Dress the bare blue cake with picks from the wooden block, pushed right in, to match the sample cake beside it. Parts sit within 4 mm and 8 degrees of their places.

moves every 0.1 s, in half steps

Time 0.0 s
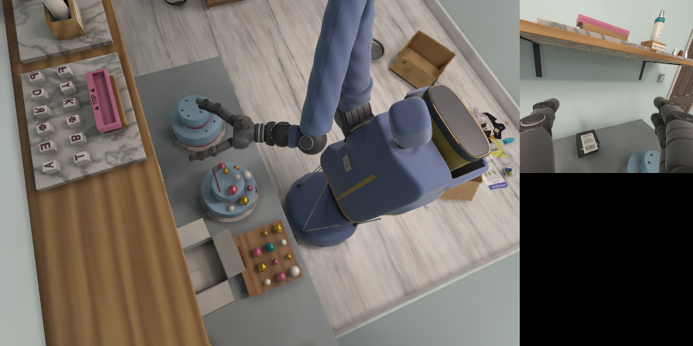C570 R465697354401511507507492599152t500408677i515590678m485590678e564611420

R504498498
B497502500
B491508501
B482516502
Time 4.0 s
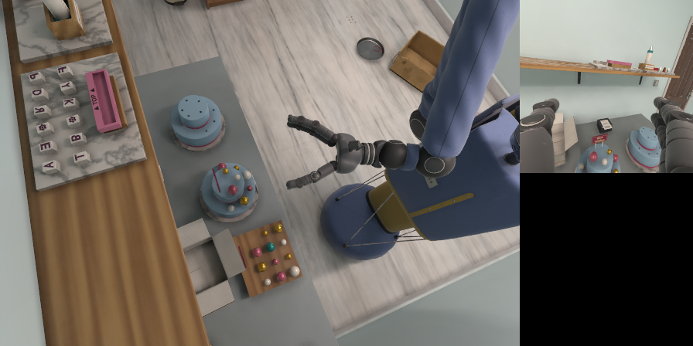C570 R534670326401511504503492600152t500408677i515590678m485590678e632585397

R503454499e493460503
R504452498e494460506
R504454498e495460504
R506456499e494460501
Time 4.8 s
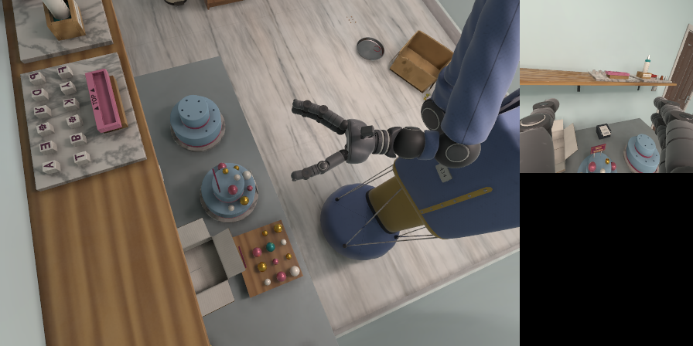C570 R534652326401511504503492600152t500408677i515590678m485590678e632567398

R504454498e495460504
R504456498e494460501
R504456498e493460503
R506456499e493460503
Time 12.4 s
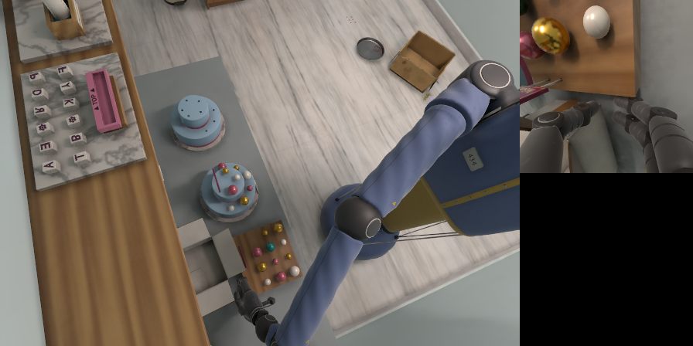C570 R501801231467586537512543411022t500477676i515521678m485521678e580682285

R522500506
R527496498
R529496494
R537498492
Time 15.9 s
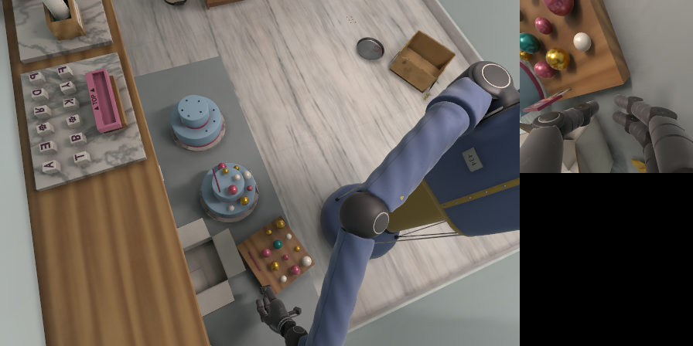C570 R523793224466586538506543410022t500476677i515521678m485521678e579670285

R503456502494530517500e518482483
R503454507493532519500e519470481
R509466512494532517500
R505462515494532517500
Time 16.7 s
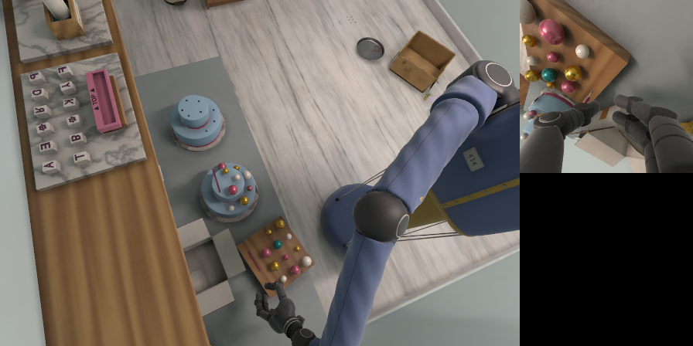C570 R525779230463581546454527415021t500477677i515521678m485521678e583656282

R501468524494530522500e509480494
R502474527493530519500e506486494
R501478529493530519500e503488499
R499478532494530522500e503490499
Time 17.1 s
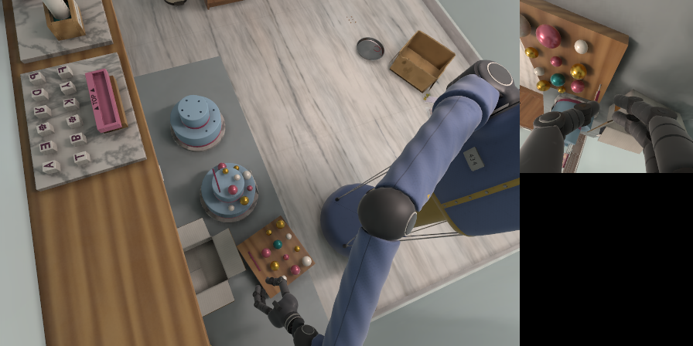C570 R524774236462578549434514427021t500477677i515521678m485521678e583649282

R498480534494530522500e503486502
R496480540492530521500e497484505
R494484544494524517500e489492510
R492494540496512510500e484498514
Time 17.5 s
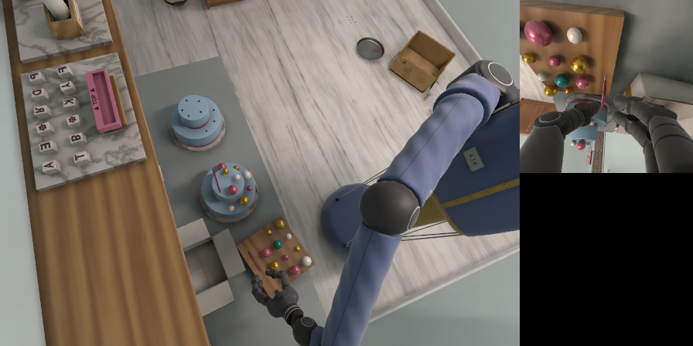C570 R523771243461575552421501439021t500477677i515521678m485521678e582644284

R496502530499504502500
R498498515
hold
hold
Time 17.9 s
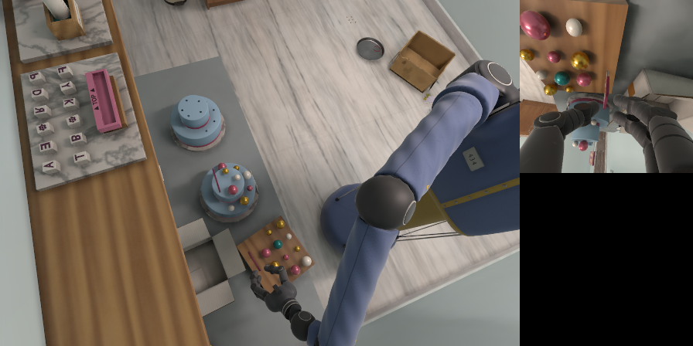C570 R522771247461575553420500441021t500477677i515521678m485521678e580643287

R503498499
hold
hold
R503496502
hold
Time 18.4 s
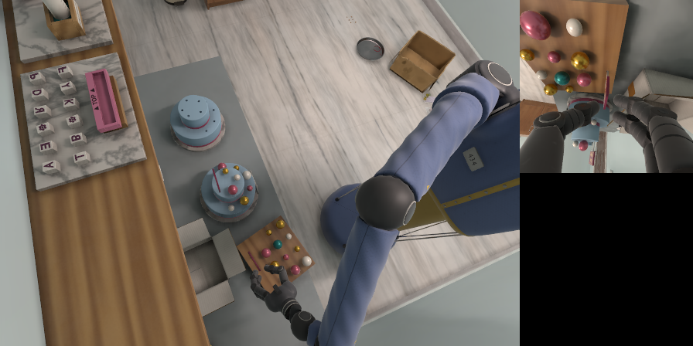C570 R522771247461575553420500441021t500477677i515521678m485521678e580643287

R504496500
hold
hold
R498520508
R493544515
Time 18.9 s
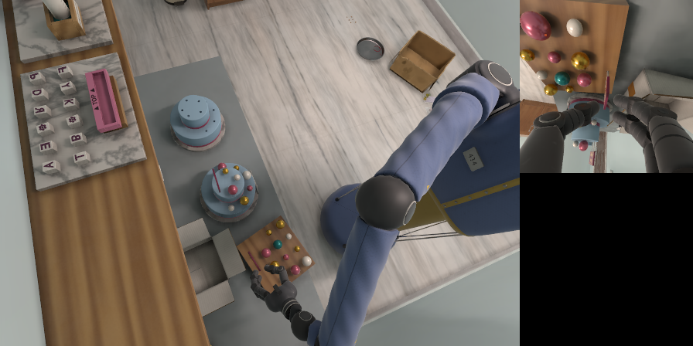C570 R522773247461575553420500441021t500477677i515521678m485521678e579644287

R491552518
R492542514
R494534513
R496526510e502528492
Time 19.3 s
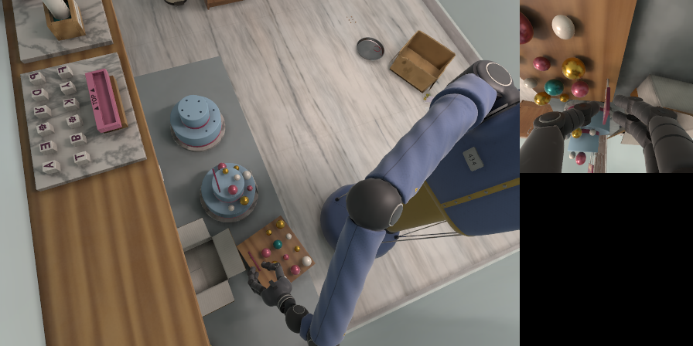C570 R520783250461575553419500441021t500477677i515521678m485521678e577651288

R498516508e504524490
R501508503
hold
hold
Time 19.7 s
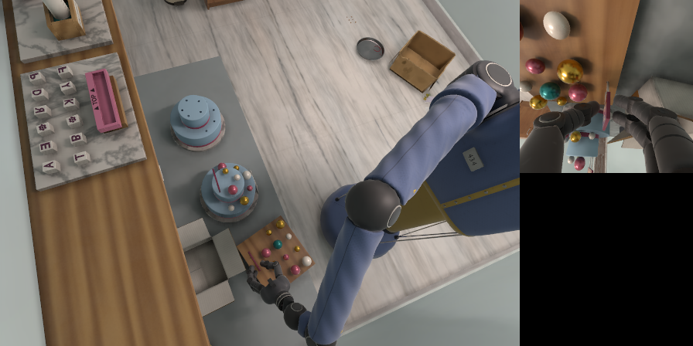C570 R519786251461575553420500441021t500477677i515521678m485521678e577653288

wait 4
R503496499
hold
hold
hold
Rt500505500i500496501m500496501
hold
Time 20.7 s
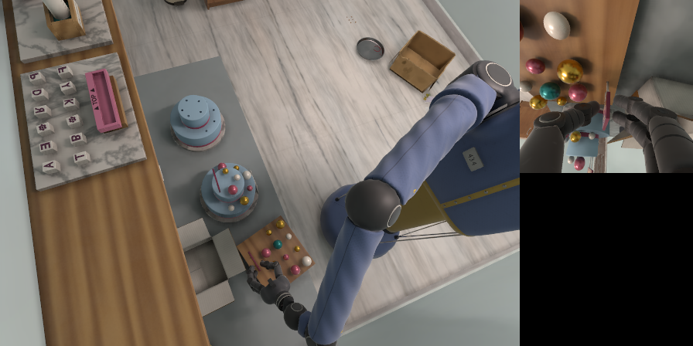C570 R519785251461575553420500441020t500478677i515520678m485521678e577653288

Rt500505500i500496500m500495500
Rt500505500i500494500m500494500
Rt500505500i500494500m500494500
Rt500505500i500495500m500494500
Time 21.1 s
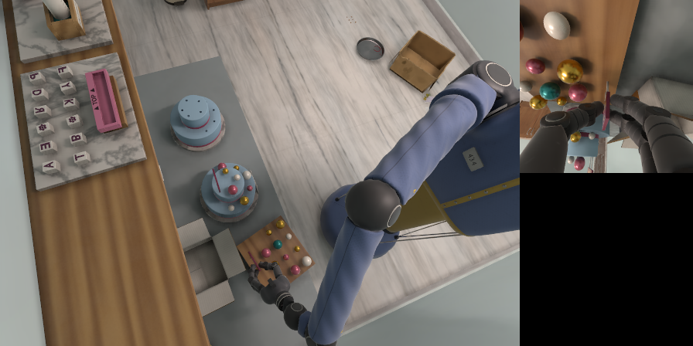C570 R519785251461575553420500441006t500485677i515514678m485514679e577653288

Rt500505500i500494500m500494500
Rt500501499i500498499m500498499
Rt500513494i500490495m500490495
Rt500524486i500481490m500481490
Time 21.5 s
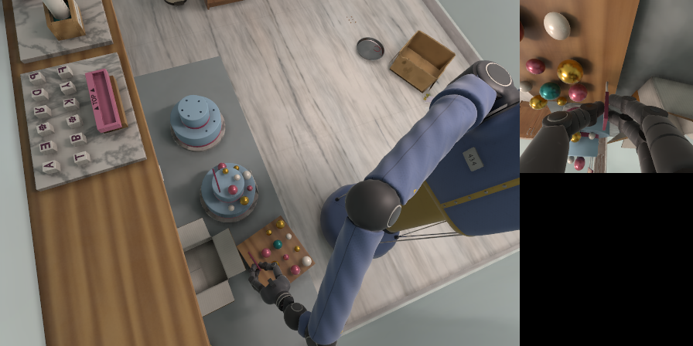C570 R519785251461575553420500441001t500488676i515511678m485511678e577653287

Rt500532481i500476487m500475487
Ri500476488
R503486502t500530482
R504466500
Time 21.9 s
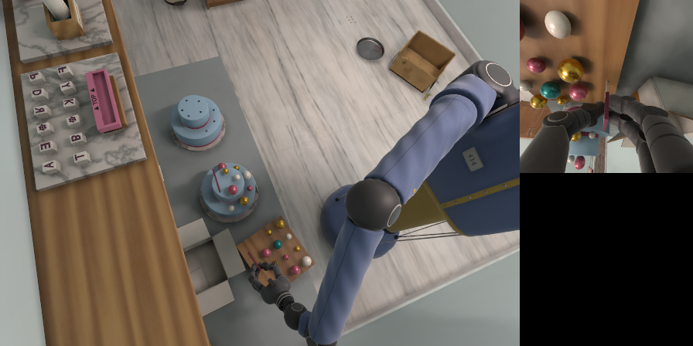C570 R519784251461575553420500441000t500489676i515511677m485510678e577652288

R503444499
R504428500
R505418510e501444510
R509410524
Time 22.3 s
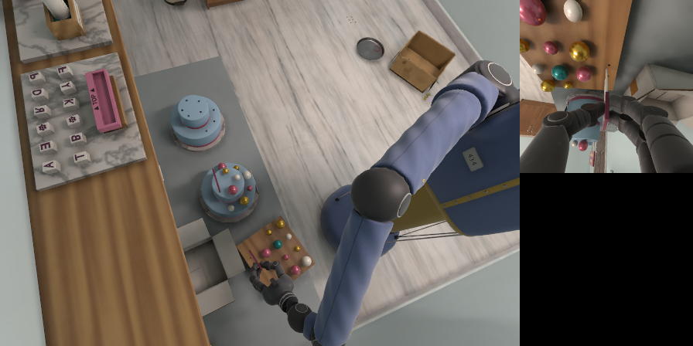C570 R519771252461575552420500440000t500489676i515511677m485510678e576641291

R508408540
R504408559502500501500
R500412573503498499500e486414562
R498418583501498498500e501398555
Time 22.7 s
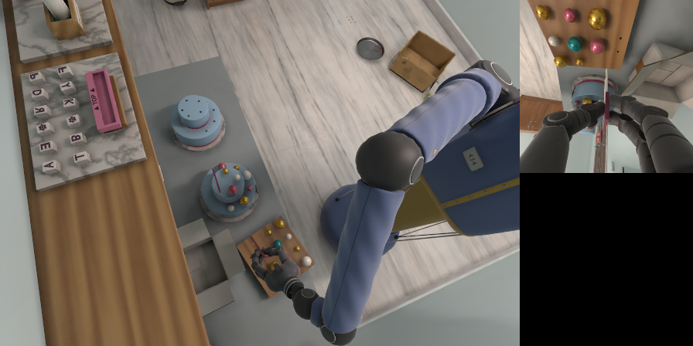C570 R520753263460575552421499439000t500489676i515511677m485510678e573622302

R495424588501498498500e503402560
R493430592501498498500e494422571
R487436593500498500500e485436582
R483438593500498500500e485442585
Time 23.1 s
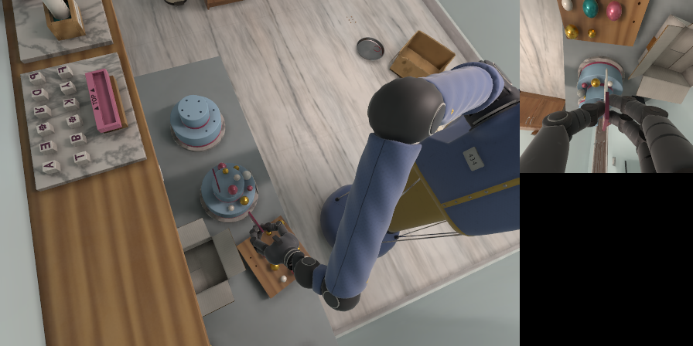C570 R517737285458575551422499437000t500489676i515511677m485510678e572602318

R479440595503498499500e487446586
R477444594503498499500e490452585
R472444595500498500500e492454586
R469448593500496500500e493460587
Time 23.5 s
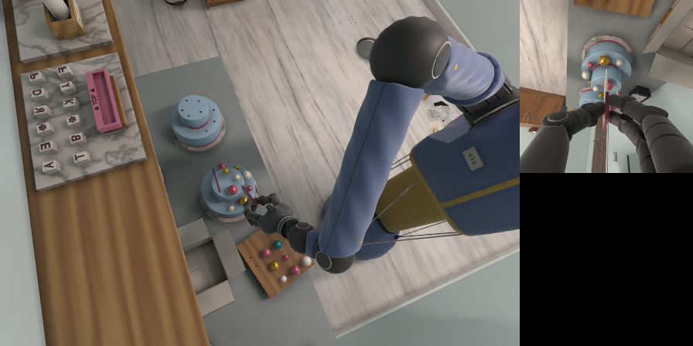C570 R510725305457575550424499435000t500489676i515511677m485510678e570589338

R465454596e493468587
R462460596503496499500e493474587
R459464597e492480589
R460470600502496501500e486492599
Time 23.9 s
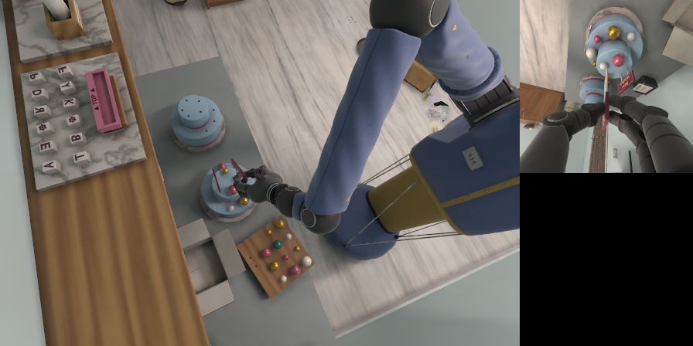C570 R501718326456575549426500433000t500489676i515511677m485510678e569582357

R460478600e477506610
R461486602500496500500e474518615
R459494604500496500500e474526618
R459498604502496501500e478534616
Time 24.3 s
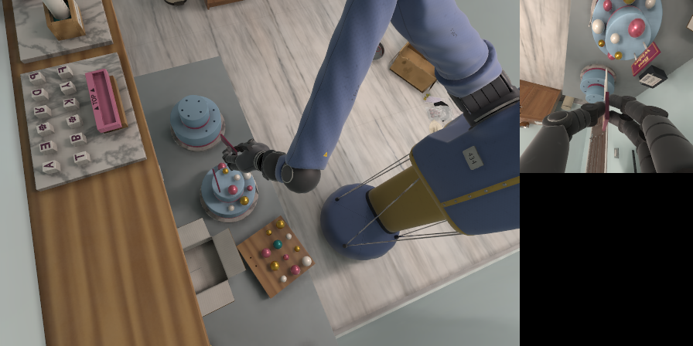C570 R491716348455576547428500431000t500489676i515511677m485510678e565584382

R459502601502496501500e480540612
R457508600e484544610
R455512599501496503500e488546608
R454514598e490550604
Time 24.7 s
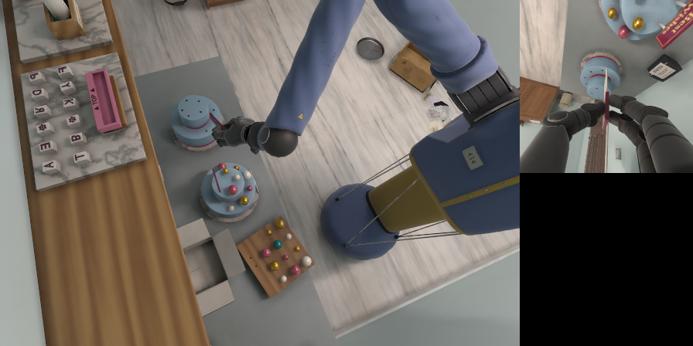C570 R482718367454576547429500429000t500489676i515511677m485510678e562592406

R451516595502496501500e492554596
R445520590e494554586
R439524587502496501500e493562580
R434526581e491570576
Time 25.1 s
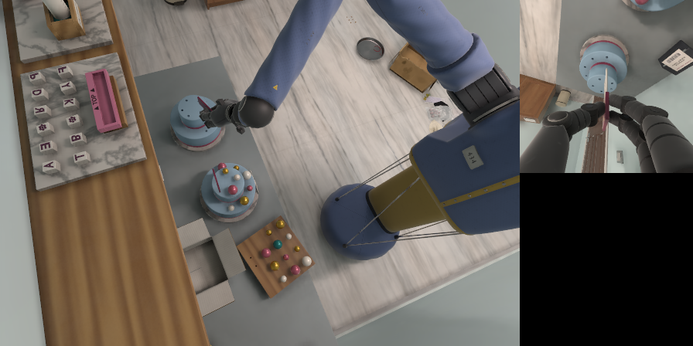C570 R468724389453575546431501428000t500489676i515511677m485510678e561602424

R428530575501496503500e489578568
R425534569e486588562
R428534559499496502500e484588549
R434534546e485580533
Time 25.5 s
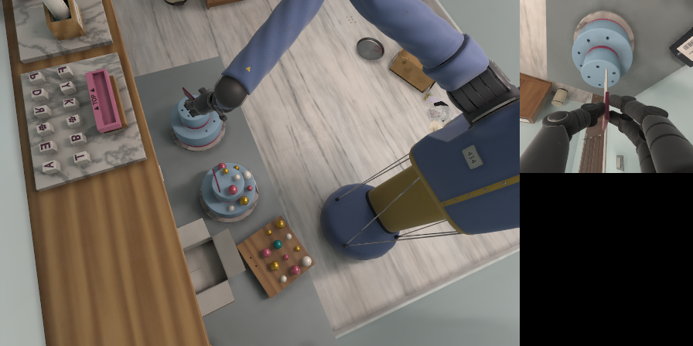C570 R453731401452576545432501427000t500489676i515511677m485510678e558618437

R443526531501498503500e485566517
R457518516e486556508
R475510506e490542505
Re495526504
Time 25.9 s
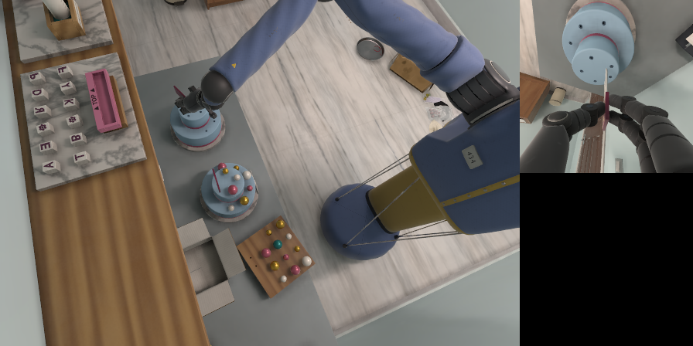C570 R443736407452575545433500426000t500489676i515511677m485510678e556629439

R501496498
hold
hold
hold
R502496497
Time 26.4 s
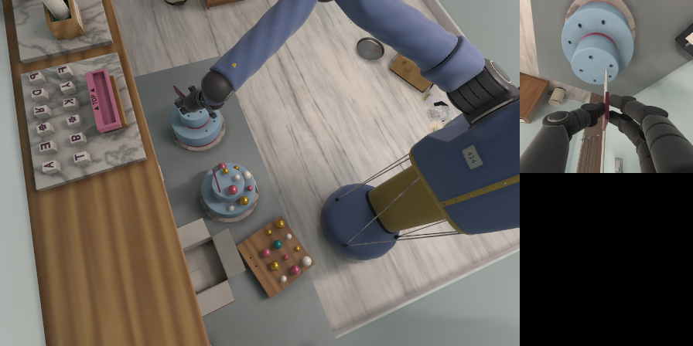C570 R443736407451575545433500426000t500489676i515511677m485510678e556630440

R503496495
R503496495
hold
hold
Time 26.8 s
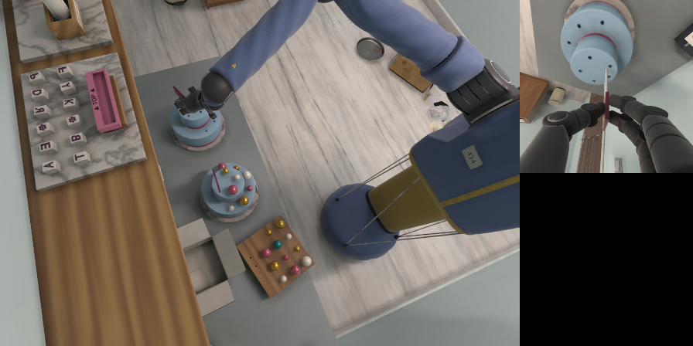C570 R443736406451575545433500426000t500489676i515511677m485510678e556630439

R498500496496496502500e502520515
R493506496494492506500e506530529
R496510500e504530524
R500510500499496502500e499530513
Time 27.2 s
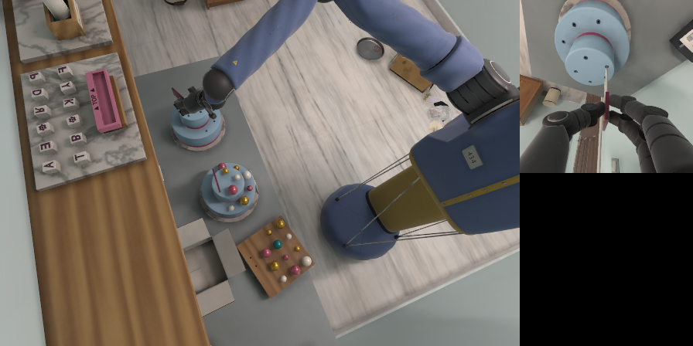C570 R441738406448575541435497424000t500489676i515511677m485510678e557633444

R502510497
R504512498
R504506498
hold
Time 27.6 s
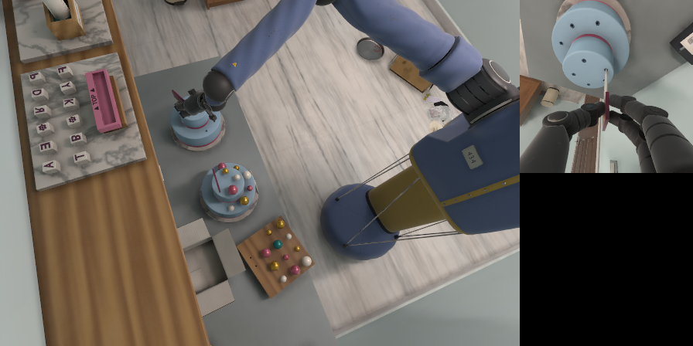C570 R441741406448575540436497423000t500489675i515511677m485510678e556636444

hold
hold
hold
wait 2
R504494500
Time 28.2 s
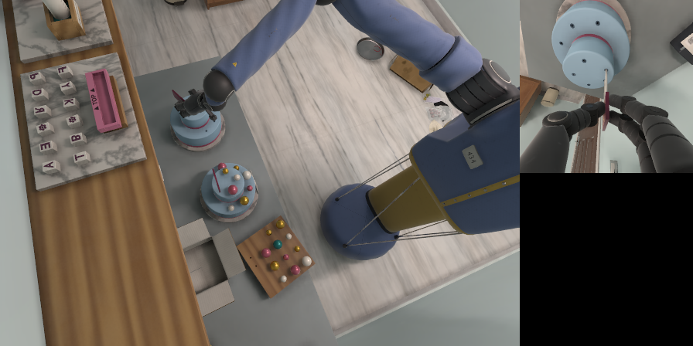C570 R441741406448575540436497423000t500489675i515511677m485510678e556636445

hold
hold
hold
R504506498
R504518498
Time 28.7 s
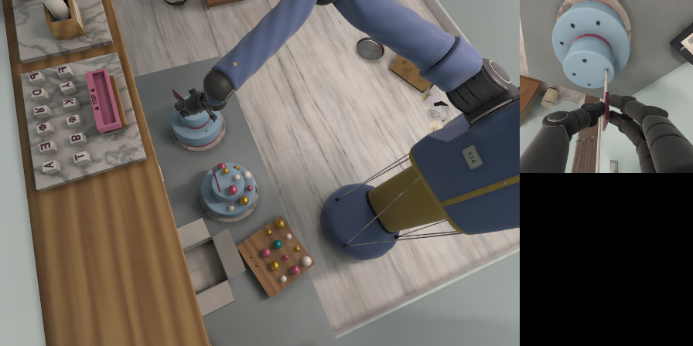C570 R441741406448575540436497423000t500489675i515511677m485510678e556636445

R503526499
R503528499
R503526499
R504524498e494530499
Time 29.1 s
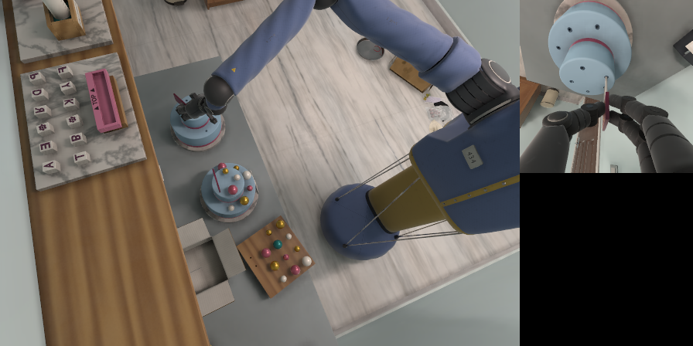C570 R441747406448575540436497423000t500489675i515511677m485510678e555639444

R506518499e495536504
R504512500e497530505
R503500499e497516501
R504492498
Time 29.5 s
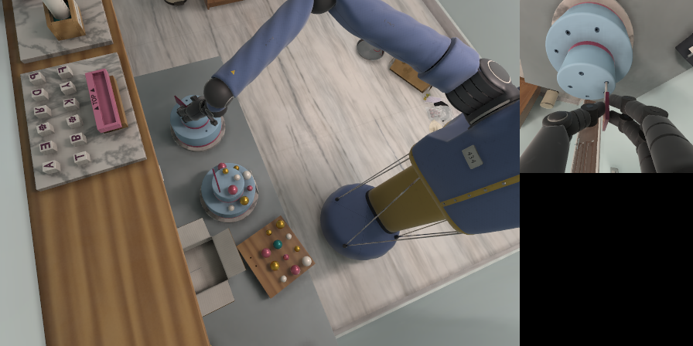C570 R441751406448575540436497423000t500489675i515511677m485510678e555644445

Rt500529483m500475487
hold
hold
R504494498t500522489i500482492m500481491
R504492498t500508497i500494498m500493498
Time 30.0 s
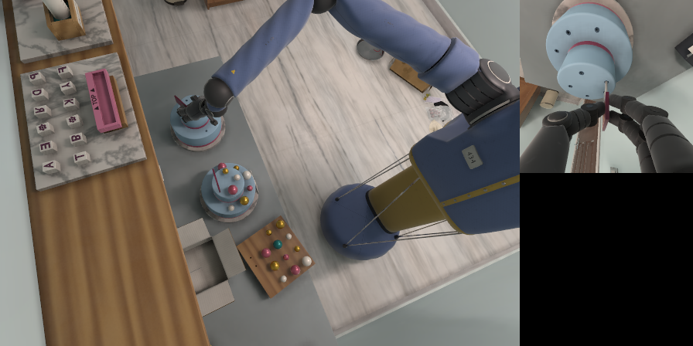C570 R441751406448575540436497423000t500488676i515511678m485510678e555644445

Rt500499500i500501500m500501500
R504492498t500498500i500502500m500502500
R508476495t500497499i500503499m500503499
R512454491t500497499i500504499m500504499
